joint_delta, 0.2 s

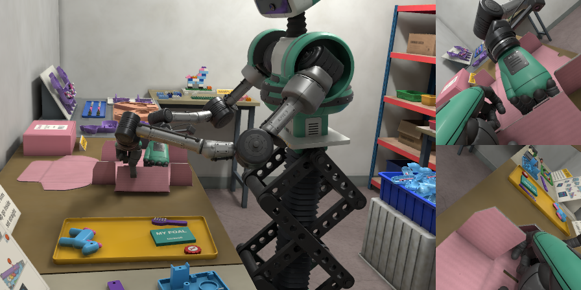R joints 41 17 -51 88 60 -66 -45, 455 59 0, 8 3 -100, 3 100 3, 27, tips 17 17 107, 16 75 107, 7 43 74, -10 40 66, -21 39 59. L joints 43 19 -23 71 77 -88 -73, 531 91 56, -1 -22 -98, 3 98 -22, 28, tips 16 -17 107, 16 -77 107, 7 -44 74, -10 -40 66, -21 -39 60. Torso joints 256. Base. Camera 546 1434 495, -18 -95 -25, -98 17 6

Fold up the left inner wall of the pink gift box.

R452521543499583557412502t500499500i499502503m500500500r500500500l500500500 L503488493486493511496499t500500499i501500501m500500500r500500500l500500500 B500500500
